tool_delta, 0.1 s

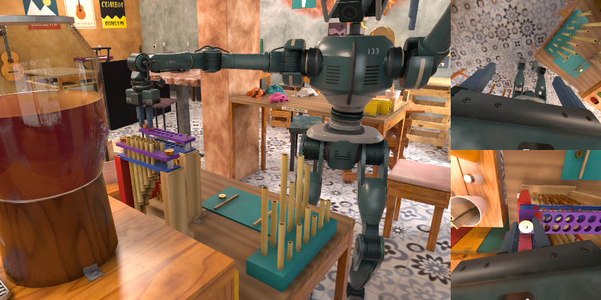R -286 308 1145, 0 100 0, 90 0 -44, 26. L 494 3 823, 0 100 0, -96 0 29, 110. Base. Camera 615, -1 34 94, 100 2 0

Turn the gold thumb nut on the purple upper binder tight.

R500500500500500500512 L500500500 B500500500
